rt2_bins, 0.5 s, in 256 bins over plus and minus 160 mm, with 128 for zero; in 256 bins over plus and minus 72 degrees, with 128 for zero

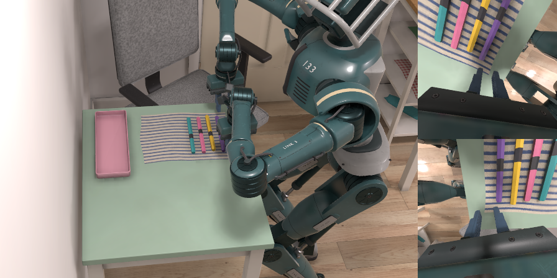R 318 -128 33, -2 6 -100, 96 27 -1, 28. L 306 71 36, 2 -6 -100, -96 -27 0, 22. Base. Camera 533 1356 1290, -8 -72 -68, -100 6 6

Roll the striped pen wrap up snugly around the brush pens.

0 129 128 109 128 128 129 190 129 129 108 128 128 128 190 128 128 128
